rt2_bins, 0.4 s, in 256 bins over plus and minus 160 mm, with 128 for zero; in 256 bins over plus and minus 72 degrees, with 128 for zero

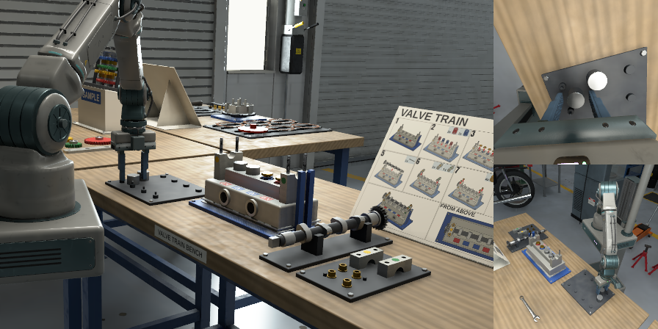R 322 500 851, 0 0 -100, 99 16 0, 49. Base. Camera 50 -1123 1244, 34 92 -21, 94 -34 4

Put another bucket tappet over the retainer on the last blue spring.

0 128 128 128 128 128 128 254 128 128 128
